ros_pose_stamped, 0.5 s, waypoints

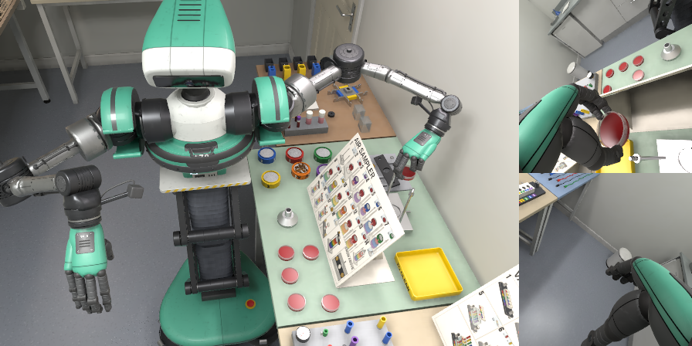R 475 -214 408, 0 0 -100, 100 0 0, 96, tips 15 -12 123, 21 106 124, 4 106 125, -13 107 122, -28 104 102. L 158 602 296, 11 3 -99, -41 91 -1, 48, tips 16 -14 124, 23 -78 125, 6 -77 125, -10 -43 56, -22 -42 51. Base. Camera 951 20 1188, -68 11 -72, 15 99 2
right_pose: {position: {x: 0.4746, y: -0.2135, z: 0.4078}, orientation: {x: -0.707, y: -0.707, z: 0.001, w: 0.001}}
right_gripper: {position: 0.0960}
right_thumb: {thumb_x: 0.0149, thumb_y: -0.0120, thumb_z: 0.1231}
right_index: {index_x: 0.0211, index_y: 0.1056, index_z: 0.1242}
right_middle: {middle_x: 0.0039, middle_y: 0.1063, middle_z: 0.1253}
right_ring: {ring_x: -0.0126, ring_y: 0.1067, ring_z: 0.1216}
right_little: {little_x: -0.0281, little_y: 0.1044, little_z: 0.1022}
left_pose: {position: {x: 0.1576, y: 0.6024, z: 0.2955}, orientation: {x: -0.209, y: 0.976, z: 0.006, w: 0.057}}
left_gripper: {position: 0.0482}
left_thumb: {thumb_x: 0.0164, thumb_y: -0.0143, thumb_z: 0.1242}
left_index: {index_x: 0.0234, index_y: -0.0781, index_z: 0.1254}
left_middle: {middle_x: 0.0059, middle_y: -0.0768, middle_z: 0.1252}
left_ring: {ring_x: -0.0098, ring_y: -0.0430, ring_z: 0.0558}
left_little: {little_x: -0.0218, little_y: -0.0416, little_z: 0.0511}
base: {forward: 0.0000, left: 0.0000, turn_left: 0.000}

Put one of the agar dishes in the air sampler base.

left_pose: {position: {x: 0.1009, y: 0.6487, z: 0.2409}, orientation: {x: -0.143, y: 0.988, z: 0.008, w: 0.064}}
left_gripper: {position: 0.0333}
left_thumb: {thumb_x: 0.0172, thumb_y: -0.0283, thumb_z: 0.1221}
left_index: {index_x: 0.0228, index_y: -0.0709, index_z: 0.1245}
left_middle: {middle_x: 0.0058, middle_y: -0.0702, middle_z: 0.1235}
left_ring: {ring_x: -0.0100, ring_y: -0.0424, ring_z: 0.0560}
left_little: {little_x: -0.0214, little_y: -0.0416, little_z: 0.0511}
base: {forward: 0.0002, left: 0.0001, turn_left: 0.000}
